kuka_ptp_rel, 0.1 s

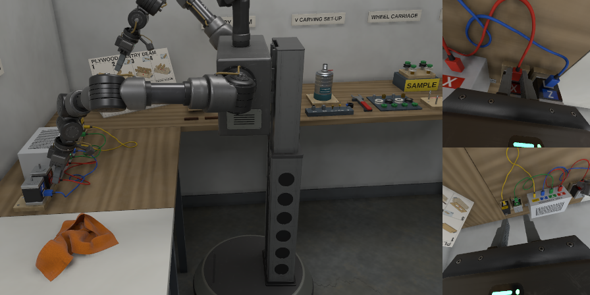R joints 139 22 -111 116 -68 11 -1, 534 -149 1180, 48 3 -88, -5 100 0, 31. L joints 100 21 -122 76 -54 -4 -29, 701 232 895, 38 3 -92, -6 100 1, 18. Torso joints 716. Base. Camera 87 1452 1628, 3 -89 -45, -100 -2 -3

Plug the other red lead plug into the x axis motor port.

L: GRIP(36.9)
